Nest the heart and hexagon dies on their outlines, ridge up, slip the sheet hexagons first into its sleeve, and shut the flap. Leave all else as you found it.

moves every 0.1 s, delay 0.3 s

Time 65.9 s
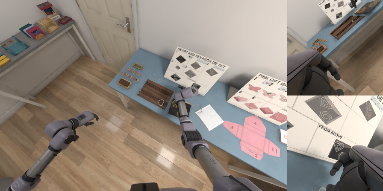C566 R597702341508599506583490555009t516530624i522564625m505544574r489540566l473538560e561648244 L408678274500600500440500420009t515471624i522437626m505457574r489460566l473463559e371618178 E497566

R500500500
hold
Rt500495501i500506502
Rt500484502i502520503
Rt500470501i503528501
Rt500466498i503532497
Ri502522497
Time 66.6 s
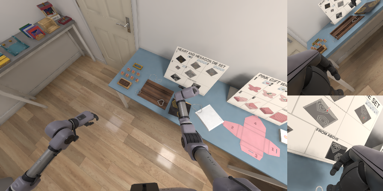C566 R597699339508599506583490555011t515529624i522565626m505544574r489540566l473538560e560649242 L408678274500600500440500420009t515471624i522437626m505457574r489460566l473463559e371618178 E497566

Rt500486497
hold
hold
hold
R500498500500496501500t500507501i499494501
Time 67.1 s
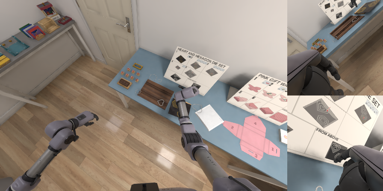C566 R597699339508599506583490555069t515490624i526604625m505544574r489540566l473538560e560649242 L408678274500600500440500420009t515471624i522437626m505457574r489460566l473463559e371618178 E497566

R499498500499491502500t500511502i499491501
R499499499498488502500t500513501i499490500
R499501499498488502500t500511498i499490500
R499502499499488502500t500511492i499490494
R499503499499488501500t500510488i499490490
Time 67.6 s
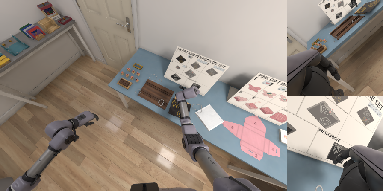C566 R596699339506600506578492562059t515496624i525597626m505544574r489540566l473538560e562649240 L408678274500600500440500420009t515471624i522437626m505457574r489460566l473463559e371618178 E497566

R499504499498488501500t501510487i500491487
R499504500498488502500t501510491i500491490
R499504500499488502500t500509496i499491495
R499504499499488501500t500503499i500496498
R498505499498488501500t500503499i500497499
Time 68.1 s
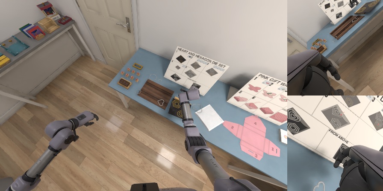C566 R595700339502600503563496578032t516515611i524579613m505544574r489540566l473538560e565650237 L408678274500600500440500420009t515471624i522437626m505457574r489460566l473463559e371618178 E497566

R498506499498489501500t500501499i500498499l500500499
R499507499498489501500t500503499i500497499m500500498r500501498l500500498
R499509499498489501500t500501500i500498500m500499500r500500499l500500499
R500506500499493501500i500498500m500500499
Rt500499501i500500501m500500501r500500501l500500501
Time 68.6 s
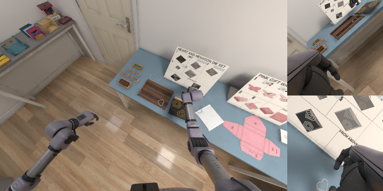C566 R594703338500600501545499589021t516521608i523572609m505544574r489540566l473538559e569650236 L408678275500600500440500420009t515471624i522437626m505457574r489460566l473463559e371618178 E497566

R500500500t500500501
Ri500501500
R500502500
R500510499
R499518499500499499500
R499518499
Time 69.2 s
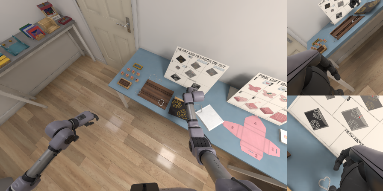C566 R594705338499600499537501593020t516522609i523570610m505543574r489540566l473538559e570649236 L408678274500600500440500420009t515471624i522437626m505457574r489460566l473463559e371618178 E497566

R499513500500500500500
R500509500
R500508500
R500506500
hold
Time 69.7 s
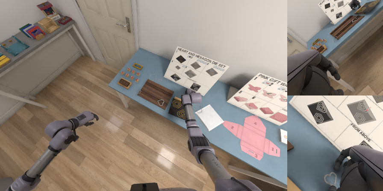C566 R594712338500600499537501593020t516522609i523571609m505543574r489540566l473538559e569649237 L408678275500600500440500420009t515471624i522437626m505457574r489460566l473463559e371618178 E497566

Rt500504500i500498501
Rt500505500i500496501
hold
Rt500503501i500496501
Ri500496501
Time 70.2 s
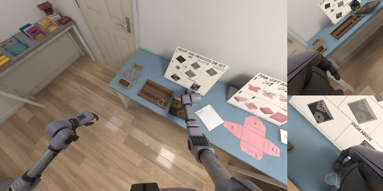C566 R594713338500600500537501593018t516523608i523569608m505543574r489540566l473538559e569649238 L408678275500600500440500420009t515471624i522437626m505457574r489460566l473463559e371618178 E497566

Rt500500501i500499501
Rt500499500i500499500m500500499r500500499l500500499
Rm500500497r500500497l500500498
Rt500501500i500497500l500500497
Rm500500497r500500497
Rm500500497r500500497l500500498
R499504496
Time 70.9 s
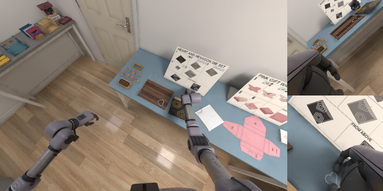C566 R594713339500600500537500593013t516526608i523565609m505543573r489540565l473538558e569649238 L408678275500600500440500420009t515471624i522437626m505457574r489460566l473463559e371618178 E497566

R499503496
Rt500502500m500500499r500501499l500501499
R499502497
hold
R500501498
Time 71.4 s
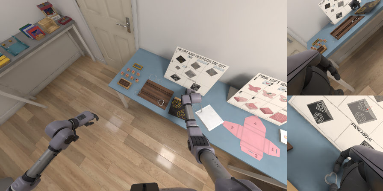C566 R594713338500600500537500593013t515526608i523565609m505543569r489540561l473538556e569649238 L408678275500600500440500420009t515471624i522437626m505457574r489460566l473463559e371618178 E497566

hold
R500499499
R500498499
R500495500t501503499i500497499
R500492500
R500487500
R500483500t500503499
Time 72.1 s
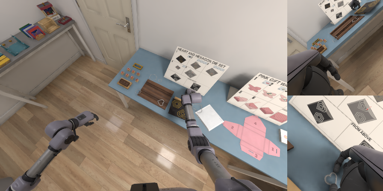C566 R594712338500600499537501593013t515526608i522565610m505543568r488541560l473539555e569649237 L408678274500600500440500420009t515471624i522437626m505457574r489460566l473463559e371618178 E497566

R500484500
R500492500
hold
hold
hold
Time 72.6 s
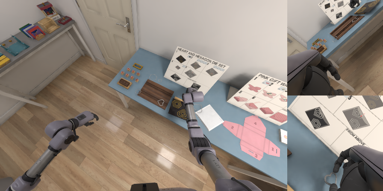C566 R594705338500600499537501593013t515526608i522565610m505543568r488541560l473539555e570650236 L408678275500600500440500420009t515471624i522437626m505457574r489460566l473463559e371618178 E497566

hold
hold
R501500501
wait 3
R496495491500487500500
R493489483500475500500
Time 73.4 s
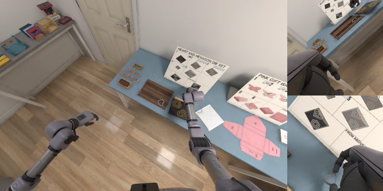C566 R594705338500600499537501593013t515526608i522565610m505543568r488541560l473539555e570649236 L408678275500600500440500420009t515471624i522437626m505457574r489460566l473463559e371618178 E497566

R493489477500468500500i500497499
R492493477500467500500t500502500i500498500
R491495478500466501500t500500501i500500501m500500506r500499506l500499505
R491496478499466501500t500503501i500497501
R491496478499467501500t500504501i500496501
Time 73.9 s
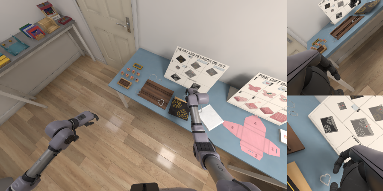C566 R592702332501600499509501600009t516529607i522562609m505543568r488541560l473539555e576650229 L408678274500600500440500420009t515471624i522437626m505457574r489460566l473463559e371618178 E497566

R491497478500468501500t500505500i500495500
R494499486500478501500t500504500i500495500
R498500494t500503500i500495500
Rt500503500i500495500
Rt500504500i500495500
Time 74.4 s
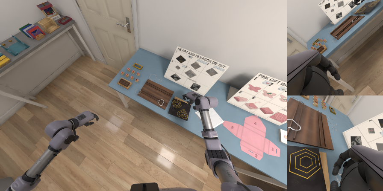C566 R588700321502600499452501588003t516533609i522557610m505543574r489540566l473538560e589648221 L408678274500600500440500420009t515471624i522437626m505457574r489460566l473463559e371618178 E497566

Rt500501500i500502500
R502497506500509500500t500497500i501508500
R505493515500523500500t500492500i501512500
R507494521500531500500t500490500i501512500
R508499523500534500500t500489500i501511500
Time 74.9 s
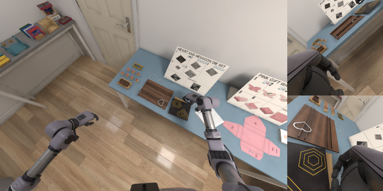C566 R587700319501600499445501583000t516537609i521551610m505543574r489540566l473538560e591647221 L408678274500600500440500420009t515471624i522437626m505457574r489460566l473463559e371618178 E497566

R508504523500535500500t500492500i501508500
R508507523500535499500
R507511523501534499500
R507516522501532499500
R504514515500522499500
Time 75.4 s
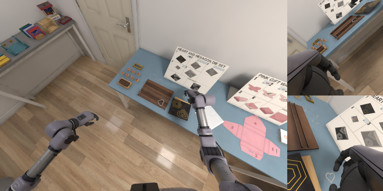C566 R591699329499600498493502600017t516524609i523569610m505543574r489540566l473538560e581650226 L408678274500600500440500420009t515471624i522437626m505457574r489460566l473463559e371618178 E497566

R502507507500510499500
hold
hold
hold
hold
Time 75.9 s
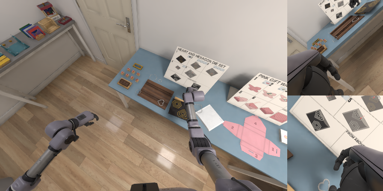C566 R594704338499600499536502593020t516523609i523571610m505543574r489540566l473538560e570650236 L408678275500600500440500420009t515471624i522437626m505457574r489460566l473463559e371618178 E497566

R499501497500492500500
R499502495501485500500
R500501496501488500500
R500501499
hold
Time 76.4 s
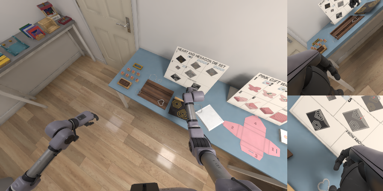C566 R593704338499600499533501594020t516523609i523571610m505543574r489540566l473538560e571650235 L408678275500600500440500420009t515471624i522437626m505457574r489460566l473463559e371618178 E497566

hold
hold
hold
hold
R499500499
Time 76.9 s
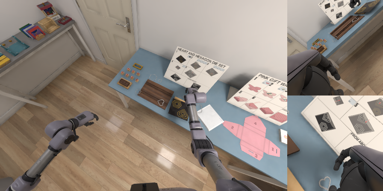C566 R593705337499600500523501597020t516523609i523571610m505543574r489540566l473538560e573650234 L408678274500600500440500420009t515471624i522437626m505457574r489460566l473463559e371618178 E497566

hold
hold
hold
R501509501499499500500
R501517501
R500517501500499500500
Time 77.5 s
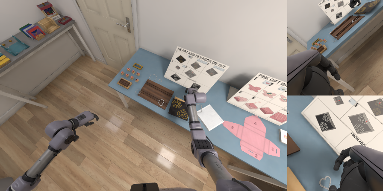C566 R593705336499600500523501597020t516523609i523571610m505543574r489540566l473538560e573650233 L408678274500600500440500420009t515471624i522437626m505457574r489460566l473463559e371618178 E497566

R500513500
R500510500
R500508500
R500505500
hold
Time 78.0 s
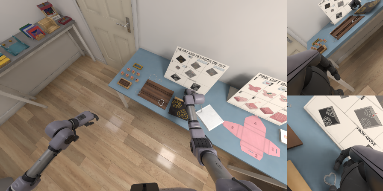C566 R593712337499600499522501598020t516523609i523571610m505543574r489540566l473538560e572649235 L408678274500600500440500420009t515471624i522437626m505457574r489460566l473463559e371618178 E497566

Rt500504500i500497501
Rt500505500i500496501
hold
Ri500496501
Ri500496501
Rt500498500i500499500
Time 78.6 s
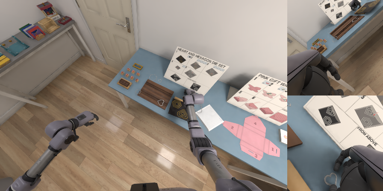C566 R593713337499600500521501598015t516525608i523567609m505543574r489540566l473538560e571649236 L408678275500600500440500420009t515471624i522437626m505457574r489460566l473463559e371618178 E497566

Rt500500499i500499499m500500497r500500498l500500498
Rt500502499i500497499r500500497
Rm500500497r500500497l500500497
Rt500502500m500500497r500500497
hold
R500503497m500500498r500501498l500501498
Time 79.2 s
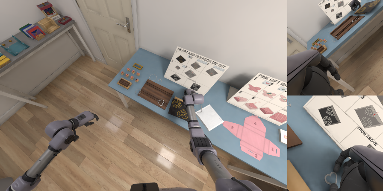C566 R593713337499600500522500598013t515526607i523565609m505544572r489540564l473538558e571649236 L408678275500600500440500420009t515471624i522437626m505457574r489460566l473463559e371618178 E497566

R500502497
hold
R500501498
R500500498
hold
R500499499
hold
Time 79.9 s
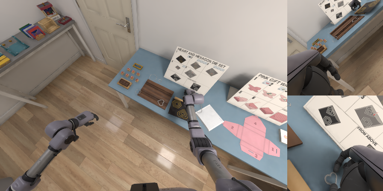C566 R593712337499600499522501598013t515526608i523565609m505544568r488541560l473539555e571649236 L408678275500600500440500420009t515471624i522437626m505457574r489460566l473463559e371618178 E497566

R500498500
R500498500
R500497500
R500496500
R500494500
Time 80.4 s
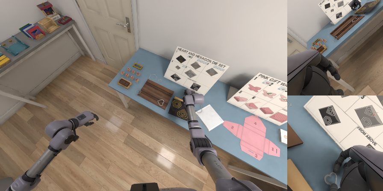C566 R593712337499600499522501598013t515526608i522565609m505544568r488541560l473539555e571650235 L408678274500600500440500420009t515471624i522437626m505457574r489460566l473463559e371618178 E497566

R500492501
R500491500
R500491500
R500492500
R500494500
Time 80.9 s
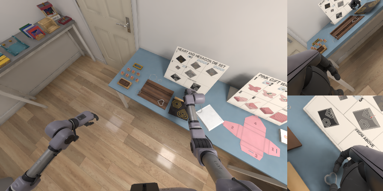C566 R593709337499600499522501598013t515526608i522565609m505544568r488541560l473539555e572650235 L408678274500600500440500420009t515471624i522437626m505457574r489460566l473463559e371618178 E497566

R500495500
hold
hold
hold
R500500500500497500500
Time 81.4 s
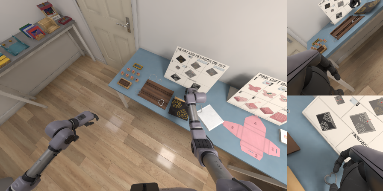C566 R593705337499600499522501598013t515526608i522565609m505544568r488541560l473539555e573650234 L408678274500600500440500420009t515471624i522437626m505457574r489460566l473463559e371618178 E497566

R500499500500494500500
R500499500500491500500
R501499500500487500500
R500499500500483500500
R500499501500482500500
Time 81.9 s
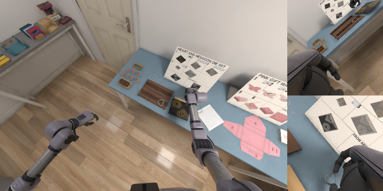C566 R593705337500600499516501599013t515526608i522565609m505544568r488541560l473539555e574649234 L408678274500600500440500420009t515471624i522437626m505457574r489460566l473463559e371618178 E497566

R500499500500481500500
R500499500500480500500
R501499500500481500500
R500500500500481501500
R500500500500481501500
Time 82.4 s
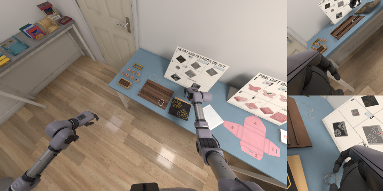C566 R593705337500600499485501599013t515526608i522565609m505544568r488541560l473539555e579647235 L408678274500600500440500420009t515471624i522437626m505457574r489460566l473463559e371618178 E497566

R500499500500481501500
R500499500500481500500
R501499500500481500500
R500499500499480500500
R500499500499481500500
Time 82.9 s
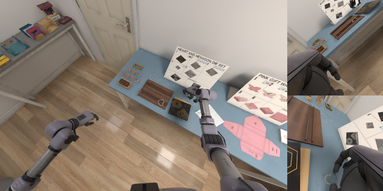C566 R593705337500600499452501588013t515526608i522565609m505544568r488541560l473539555e584643240 L408678274500600500440500420009t515471624i522437626m505457574r489460566l473463559e371618178 E497566

R500499501500481500500
R501500500500481500500
R501500500500481500500
R500499500499481500500
R498499496499481500500
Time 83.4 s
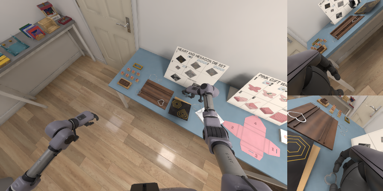C566 R593704337501600499425501566013t515526608i522565609m505544568r488541560l473539555e586637249 L408678274500600500440500420009t515471624i522437626m505457574r489460566l473463559e371618178 E497566

R496498492500481501500
R494500484500481500500
R492500478500481500500
R488500470499481500500
R486500463499481500500
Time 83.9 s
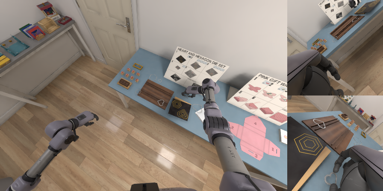C566 R592704334500600500407500536013t515526608i522565609m505544568r488541560l473539555e585629260 L408678274500600500440500420009t515471624i522437626m505457574r489460566l473463559e371618178 E497566

R485500458499481500500
R484500456499481501500
R483500456499482501500
R485500460500485500500
R487499466500489500500
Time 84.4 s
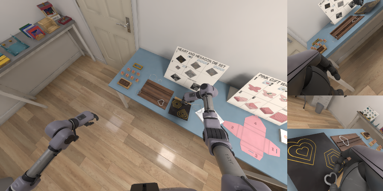C566 R586704317501600500400501502013t515526608i522565609m505544568r488541560l473539555e586638247 L408678275500600500440500420009t515471624i522437626m505457574r489460566l473463559e371618178 E497566

R490500473499493501500
R493500481
R495500489499499501500
R498503495
R499506499
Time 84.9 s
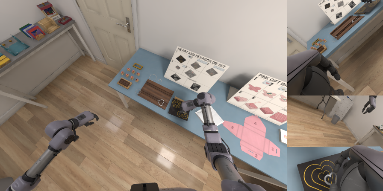C566 R579704299501600500402501480013t515526608i522565609m505544568r488541560l473539555e588646230 L408678274500600500440500420009t515471624i522437626m505457574r489460566l473463559e371618178 E497566

R500507500
R500506500
R500504500
hold
hold
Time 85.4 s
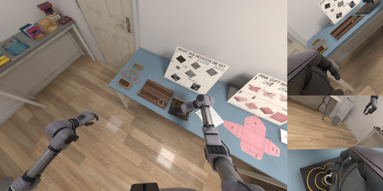C566 R578706297501600500402501480013t515526608i522565609m505544568r488541560l473539555e588647227 L408678274500600500440500420009t515471624i522437626m505457574r489460566l473463559e371618178 E497566

hold
R499502500
R499505500501500499500
R499506500
R500506500
hold
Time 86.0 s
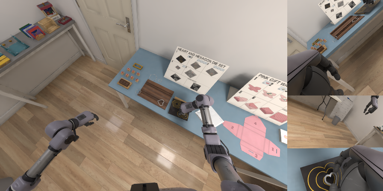C566 R578707297501600500402501480013t515526608i522565609m505544568r488541560l473539555e587647228 L408678274500600500440500420009t515471624i522437626m505457574r489460566l473463559e371618178 E497566

Rt500502500i500498500
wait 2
Rt500502500i500498500
hold
Rt501500500i500501500m500500501r500499501l500500501
Rt500496501i501506501m500500504r500499504l500499503
Rt500494501i501509501m500500506r500499505l500499504
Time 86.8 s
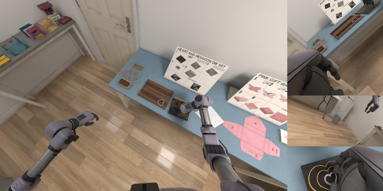C566 R578709297501600501402502480009t515529608i522561609m505544568r488541560l473539555e586647228 L408678274500600500440500420009t515471624i522437626m505457574r489460566l473463559e371618178 E497566

Rt499494502l500499504
Rt499495501i500505501r500500502l500500502
hold
R500499500t500498500
R500495500i500502501
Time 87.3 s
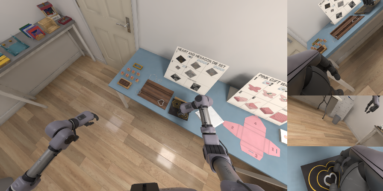C566 R578709297502600501402502480015t516525608i523568609m505543574r489540565l473538559e586647227 L408678274500600500440500420009t515471624i522437626m505457574r489460566l473463559e371618178 E497566

R500484500t500501500
R500473500t500501500i500499500
R500465500
R500463499
R500475500
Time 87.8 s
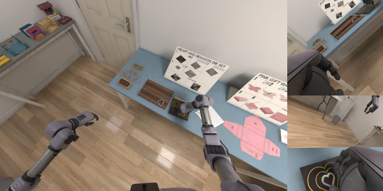C566 R578706297501600501402501480020t515522609i523570610m505544574r489540566l473538560e587647227 L408678274500600500440500420009t515471624i522437626m505457574r489460566l473463559e371618178 E497566

R500491500
hold
hold
hold
Rt500498503i500504505
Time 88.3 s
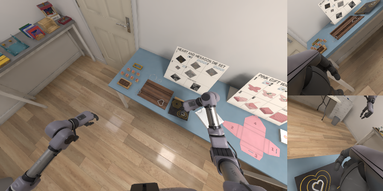C566 R578692297502600501402502480018t515523609i523569610m505544574r489540566l473538560e593644225 L408678274500600500440500420009t515471624i522437626m505457574r489460566l473463559e371618178 E497566

Rt500489512i501515514
Rt500475515i502527514
Rt500470510i502526508
Ri502518501
hold
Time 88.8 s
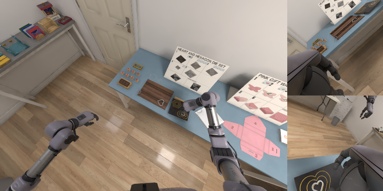C566 R578692297501600501402502480031t515516617i524581622m505544574r489540566l473538560e593644225 L408678274500600500440500420009t515471624i522437626m505457574r489460566l473463559e371618178 E497566

Rt500496499
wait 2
R501500501500509501500t500502501i500498501
R501500502499517502500t500506501i499494500
R502500501499520503500t500509501i499491500
R500501502500521503500t500510500i499491499
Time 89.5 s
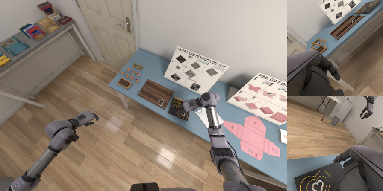C566 R578692297501600501402502480070t515488623i526603625m505544574r489540566l473538560e593644225 L408678274500600500440500420009t515471624i522437626m505457574r489460566l473463559e371618178 E497566

R500502502500521502500t500510500i499491500
R500502501501521502500t500510500i499491500
R501502501501521503500t500510500i499490500
R501503501501521503500t500511500i499489500
R501503502501521503500t500511500i499489500
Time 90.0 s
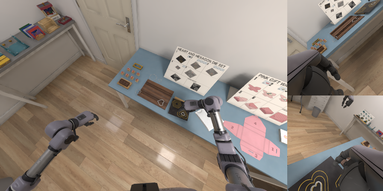C566 R578693298498600499401498514051t515501624i524590625m505544574r489540566l473538560e600642218 L408678274500600500440500420009t515471624i522437626m505457574r489460566l473463559e371618178 E497566

R500503502501521502500t500510500i499489500
R500503501502521502500t500508500i499490500
R500503501502521502500t500508500i500495500
R501503501502521502500t500509500i500495500
R500503501502520502500t500500499i500497499
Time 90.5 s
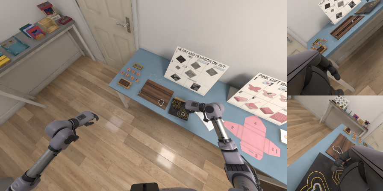C566 R578694299493600502414493550026t515517624i523573626m505544574r489540566l473538560e604640208 L408678274500600500440500420009t515471624i522437626m505457574r489460566l473463559e371618178 E497566

R500504501502521502500t500504499i499491498m500500498r500500498l500500499
R499504501502521502500t500502500i500498500m500499500r500500501l500499500
R499504501502521501500m500500501r500500501l500500501
R499504500502520501500t500499500i500503501m500500501r500500501l500500501
R500505501503521501500t500504499i500496499m500500499r500500499l500500499
